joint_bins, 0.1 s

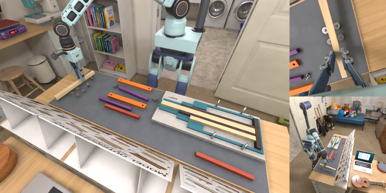R joints 45 58 6 70 -6 52 -33, 496 -415 97, 1 -1 -100, -9 -100 1, 19. Torso joints 427. Base. Camera 951 230 610, -64 -31 -71, -42 91 -1

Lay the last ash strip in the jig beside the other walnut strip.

121 119 126 146 130 119 142 0 128 128 128 128
